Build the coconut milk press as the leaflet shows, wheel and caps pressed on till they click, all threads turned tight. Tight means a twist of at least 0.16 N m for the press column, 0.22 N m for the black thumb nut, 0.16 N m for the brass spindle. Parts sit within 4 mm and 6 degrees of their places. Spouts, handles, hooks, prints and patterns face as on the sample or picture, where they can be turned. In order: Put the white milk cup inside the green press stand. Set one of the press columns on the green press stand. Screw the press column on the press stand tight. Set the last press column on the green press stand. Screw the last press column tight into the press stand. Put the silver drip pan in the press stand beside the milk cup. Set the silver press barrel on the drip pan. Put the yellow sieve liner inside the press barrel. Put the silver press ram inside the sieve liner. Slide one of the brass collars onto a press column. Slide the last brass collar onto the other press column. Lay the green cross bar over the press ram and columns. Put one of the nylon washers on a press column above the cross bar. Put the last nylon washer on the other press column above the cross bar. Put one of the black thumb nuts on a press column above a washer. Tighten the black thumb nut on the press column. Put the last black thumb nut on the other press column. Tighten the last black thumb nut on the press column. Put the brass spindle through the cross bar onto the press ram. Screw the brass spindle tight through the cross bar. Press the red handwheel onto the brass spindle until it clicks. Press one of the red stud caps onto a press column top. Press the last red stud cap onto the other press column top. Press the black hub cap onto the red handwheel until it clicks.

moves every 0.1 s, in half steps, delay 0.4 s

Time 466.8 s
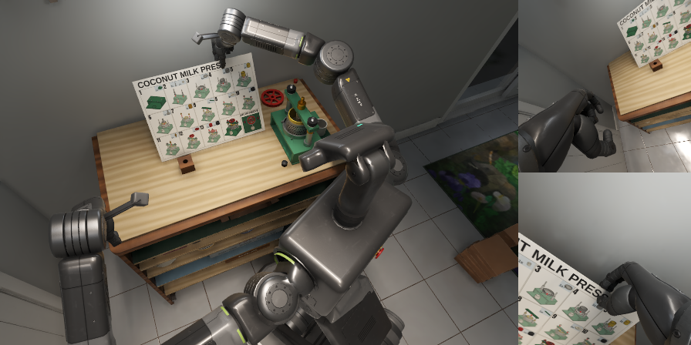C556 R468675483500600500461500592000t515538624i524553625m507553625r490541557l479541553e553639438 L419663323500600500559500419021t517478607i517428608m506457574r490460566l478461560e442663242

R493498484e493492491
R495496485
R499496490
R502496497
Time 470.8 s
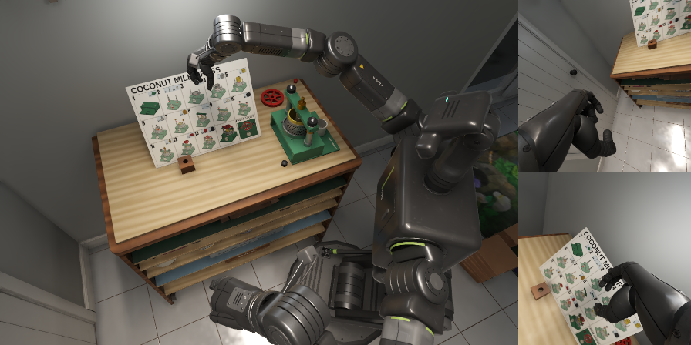C556 R459661440500600500421500562031t515524625i524569625m506570625r490540566l479539559e552634440 L494663283500600500591500458021t517478607i517428608m506457574r490460566l478461560e549663223

hold
hold
hold
hold
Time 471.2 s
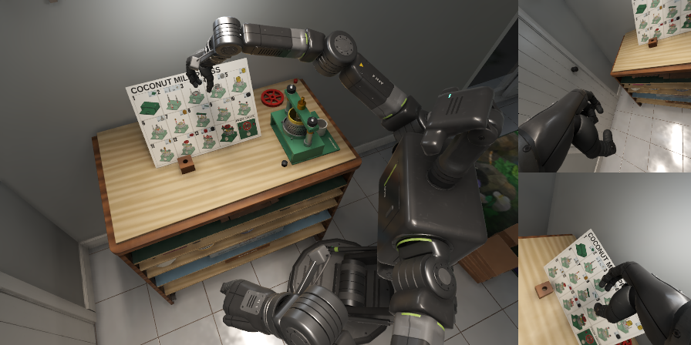C556 R457661438500600500420500560031t515524625i524569625m506570625r490540566l479539559e552634441 L497664282501600500592499460021t517478607i517428608m506457574r490460566l478461560e557663224

hold
hold
hold
Ri500501500
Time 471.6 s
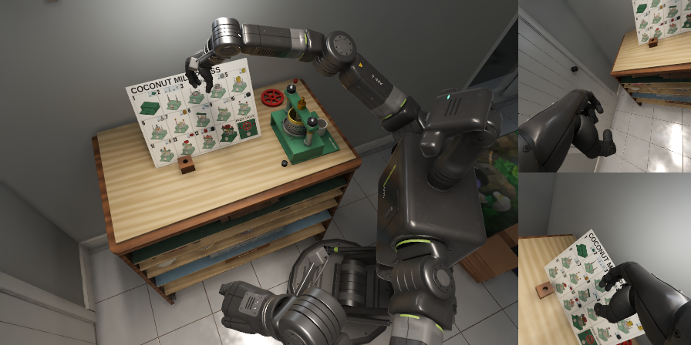C556 R458661438500600500420500560031t515524625i524569625m506570625r490540566l479539559e552634441 L497663282500600500592500460021t517478607i517428608m506457574r490460566l478461560e557663224

Rt500495501i499507502m499494497
Rt500483502i497520502m499482483
Rt500471500i496530500m499474463
Rt501470497i495528496m500480459
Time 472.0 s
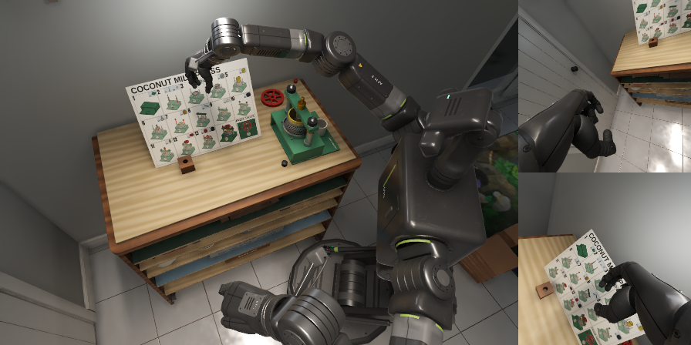C556 R458661438500600500420500560031t515524625i524569625m506570625r490540566l479539559e552634441 L497663282501600500592500460021t517478607i517428608m506457574r490460566l478461560e557663224

Rt501479497i494517496m501492471
Rm501500484
Rt500496499
Rm500500496
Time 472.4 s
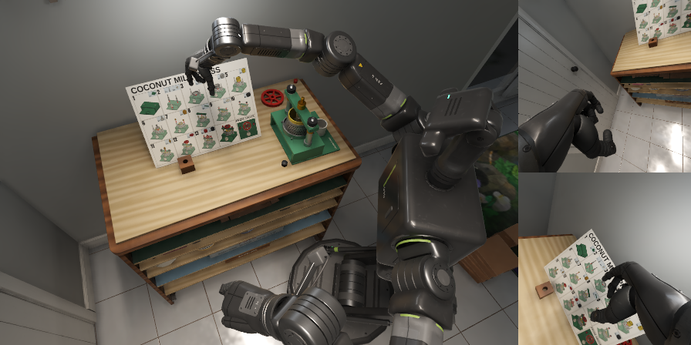C556 R458661438500600500420500560052t515503626i521595627m505546599r490540566l479539559e552634441 L497663282500600500592500460021t517478607i517428608m506457574r490460566l478461560e557663224

Rm500500498
hold
hold
R512500512t500509501i500496501
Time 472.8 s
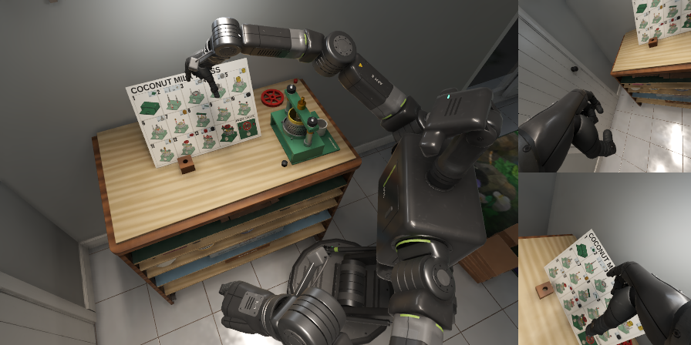C556 R458661438500600500420500560072t515488623i515605624m506544575r490540566l479539559e552634441 L497663282500600500592500460021t517478607i517428608m506457574r490460566l478461560e557663224

R523504521t500515502i500491502
R540508538500496500500t500516501i500489501
R557514553501490498500t500513500i500487500
R570518566503480499500t500512500i500489500
R578520572504470498500t499513500i499488500e582516593
R581522574505462496500t500508500i500487500e586522586
